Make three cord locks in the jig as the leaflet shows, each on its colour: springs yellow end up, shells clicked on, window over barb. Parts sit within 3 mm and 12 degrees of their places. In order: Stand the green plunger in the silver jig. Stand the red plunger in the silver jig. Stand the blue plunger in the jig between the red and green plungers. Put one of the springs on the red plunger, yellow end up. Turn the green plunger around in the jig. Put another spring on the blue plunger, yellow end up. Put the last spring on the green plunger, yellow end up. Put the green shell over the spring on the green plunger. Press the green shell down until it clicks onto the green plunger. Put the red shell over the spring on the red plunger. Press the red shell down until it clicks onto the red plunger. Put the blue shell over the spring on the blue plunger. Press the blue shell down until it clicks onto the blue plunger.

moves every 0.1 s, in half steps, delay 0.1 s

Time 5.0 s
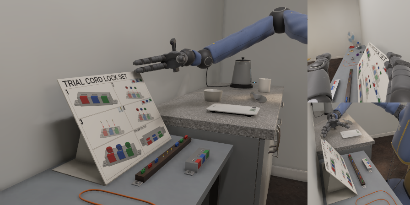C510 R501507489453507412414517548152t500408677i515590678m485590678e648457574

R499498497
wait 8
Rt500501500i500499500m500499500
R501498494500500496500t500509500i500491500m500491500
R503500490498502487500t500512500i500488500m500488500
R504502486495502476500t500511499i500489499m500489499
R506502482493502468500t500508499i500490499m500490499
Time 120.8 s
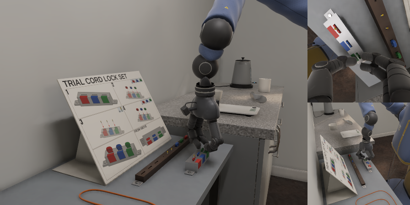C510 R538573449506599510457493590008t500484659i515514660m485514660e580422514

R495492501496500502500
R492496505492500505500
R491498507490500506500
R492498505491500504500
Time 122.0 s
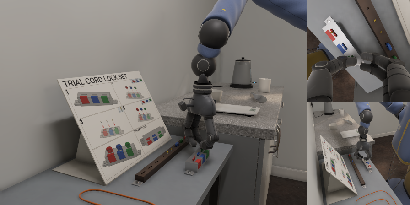C510 R535573451500600500457500590007t500484658i515514660m485514660e587426526

hold
hold
hold
hold
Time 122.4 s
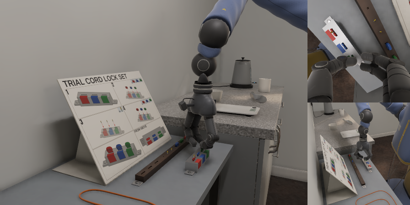C510 R535573451500600500457500590008t500484658i515514660m485514660e587425526

hold
R499492497
R498484496
R487478495499504502500
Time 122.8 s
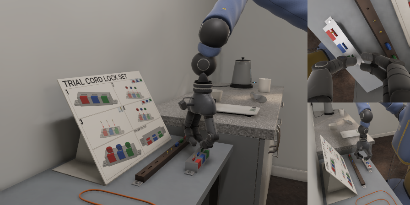C510 R535572451500600500457500590008t500484658i515514660m485514660e587425525

R476478493499512502500t500501500
R474484494499530506500t500503499i500498499m500499500
R478492494498548508500t500501500i500499500m500501500
R481496493497556510500t500502499i500499499m500499499e501516517
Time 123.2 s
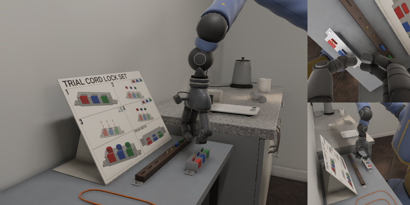C510 R530568450497600499472500596006t500486658i515514660m485514660e588424526

R479498492496558511500t500500501i500499500m500499500e499514513
R475498492496558511500e495514509
R470498492496556511500e491516504
R468498491497556510500e487516502
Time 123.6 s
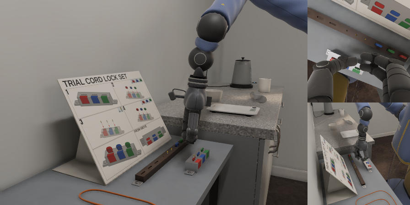C510 R525568449489599499515503599005t500486659i515513660m485513660e587427528

R468498491497558510500e484514495
R471500490496558511500e482512492
R474502489496556511500
R476502493496556511500
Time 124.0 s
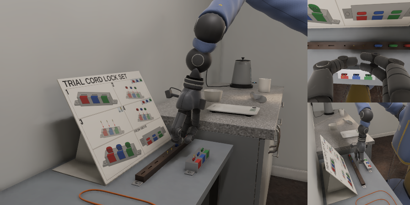C510 R518568448482598502555508583005t500486659i515513660m485513660e584429526

R480504495497556510500
R479506492497552510500
R477510491499544509500e472510477
R477524491500526504500e470516480
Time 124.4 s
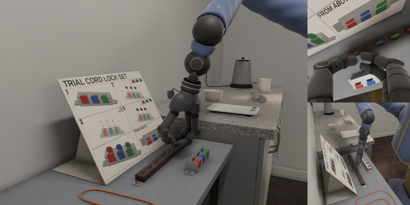C510 R513570447477597507582515555005t500486659i515513660m485513660e579432523

R479534492
R489532496
R497520498501500503500
R501508498
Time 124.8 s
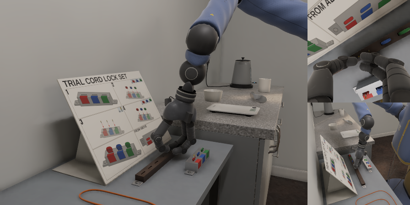C510 R509576446477597509586516549005t500486659i515513660m485513660e573436520

R502500497500500500500
hold
hold
hold
hold
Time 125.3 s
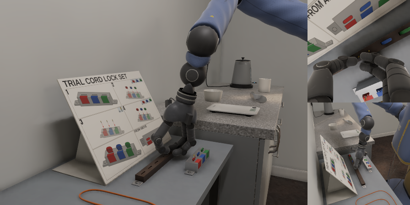C510 R509577446476597509586517548005t500486659i515513660m485513660e572437520

hold
R499498497
R498496499499498502500
hold
R499498497
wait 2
